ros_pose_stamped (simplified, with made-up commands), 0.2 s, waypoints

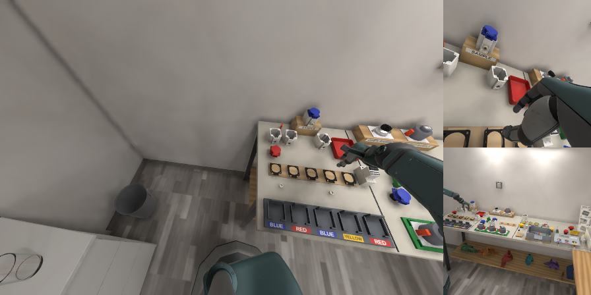R 500 416 115, -5 8 -100, 83 56 0, 16, tips 14 25 125, 15 69 125, 6 43 74. Base. Head 76 55. Camera -43 243 633, 14 56 -82, 97 -24 0
pose: {position: {x: 0.4997, y: 0.4159, z: 0.1147}, orientation: {x: -0.466, y: -0.883, z: -0.022, w: 0.042}}
gripper: {position: 0.0161}
thumb: {thumb_x: 0.0145, thumb_y: 0.0252, thumb_z: 0.1246}
index: {index_x: 0.0152, index_y: 0.0695, index_z: 0.1251}
middle: {middle_x: 0.0061, middle_y: 0.0432, middle_z: 0.0738}
base: {forward: 0.0000, left: 0.0000, turn_left: 0.000}
head: {pan: 1.328, tilt: 0.959}

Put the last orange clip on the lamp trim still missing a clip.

gripper: {position: 0.0160}
thumb: {thumb_x: 0.0140, thumb_y: 0.0260, thumb_z: 0.1251}
index: {index_x: 0.0151, index_y: 0.0692, index_z: 0.1250}
middle: {middle_x: 0.0062, middle_y: 0.0435, middle_z: 0.0735}
base: {forward: 0.0000, left: 0.0000, turn_left: 0.112}
